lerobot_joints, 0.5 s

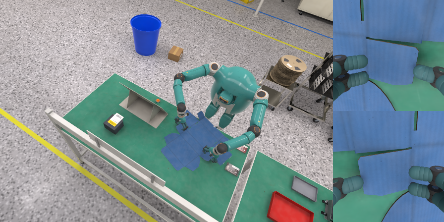R joints 86 52 -67 81 91 -76 -32, 564 -145 25, 4 21 -98, 19 96 21, 54, tips 0 -40 132, 12 32 130, -12 32 130. L joints 89 41 -63 51 93 -85 -74, 624 177 27, -4 -21 -98, 18 96 -22, 54, tips 0 39 132, 12 -32 130, -12 -32 131. Torso joints 456. Base. Camera 1404 208 1464, -50 -31 -81, -64 76 10
{"right_j1.pos": 85.5, "right_j2.pos": 51.5, "right_j3.pos": -67.5, "right_j4.pos": 81.3, "right_j5.pos": 90.8, "right_j6.pos": -76.3, "right_j7.pos": -32.5, "right_grip.pos": 43, "right_thumb_x.pos": 0.0, "right_thumb_y.pos": -39.7, "right_thumb_z.pos": 132.1, "right_index_x.pos": 11.5, "right_index_y.pos": 31.5, "right_index_z.pos": 130.2, "right_middle_x.pos": -11.5, "right_middle_y.pos": 31.7, "right_middle_z.pos": 130.4, "left_j1.pos": 88.6, "left_j2.pos": 41.1, "left_j3.pos": -63.5, "left_j4.pos": 50.8, "left_j5.pos": 93.0, "left_j6.pos": -84.9, "left_j7.pos": -74.3, "left_grip.pos": 43, "left_thumb_x.pos": 0.0, "left_thumb_y.pos": 39.3, "left_thumb_z.pos": 132.2, "left_index_x.pos": 11.5, "left_index_y.pos": -31.9, "left_index_z.pos": 130.4, "left_middle_x.pos": -11.5, "left_middle_y.pos": -31.7, "left_middle_z.pos": 130.7, "t1.pos": 455.6, "forward.pos": 0.0, "left.pos": 0.0, "turn_left.pos": 0.0}

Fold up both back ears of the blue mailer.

{"right_j1.pos": 88.7, "right_j2.pos": 48.9, "right_j3.pos": -66.6, "right_j4.pos": 79.6, "right_j5.pos": 91.8, "right_j6.pos": -78.6, "right_j7.pos": -31.1, "right_grip.pos": 29, "right_thumb_x.pos": 0.0, "right_thumb_y.pos": -24.7, "right_thumb_z.pos": 127.7, "right_index_x.pos": 11.5, "right_index_y.pos": 32.5, "right_index_z.pos": 130.4, "right_middle_x.pos": -11.5, "right_middle_y.pos": 32.5, "right_middle_z.pos": 130.7, "left_j1.pos": 90.8, "left_j2.pos": 40.4, "left_j3.pos": -62.7, "left_j4.pos": 52.9, "left_j5.pos": 93.5, "left_j6.pos": -86.8, "left_j7.pos": -70.8, "left_grip.pos": 32, "left_thumb_x.pos": 0.0, "left_thumb_y.pos": 26.1, "left_thumb_z.pos": 128.7, "left_index_x.pos": 11.5, "left_index_y.pos": -32.0, "left_index_z.pos": 130.3, "left_middle_x.pos": -11.5, "left_middle_y.pos": -32.2, "left_middle_z.pos": 130.4, "t1.pos": 455.9, "forward.pos": 0.0, "left.pos": 0.0, "turn_left.pos": 0.0}
